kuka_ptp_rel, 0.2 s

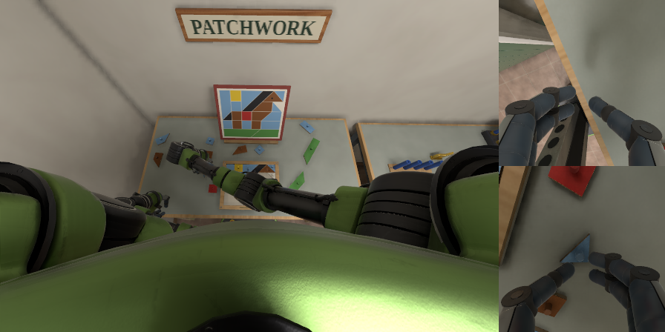R joints -58 33 53 -29 -102 -62, 403 232 852, -6 11 -99, -48 87 12, 16, tips 0 -17 145, 12 16 147, -12 15 146. L joints 68 -27 128 34 -104 89, 196 394 886, -11 6 -99, 86 -50 -12, 15, tips 0 17 145, 12 -16 147, -12 -16 147. Torso joints 695. Base. Head -2 69. Camera 88 0 1674, 36 -1 -93, -4 -100 0

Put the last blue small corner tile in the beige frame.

R: PTP_REL {A1 0.06, A2 0.32, A3 -2.47, A4 0.18, A5 1.92, A6 1.00}
R: GRIP(15.7)
L: GRIP(15.2)
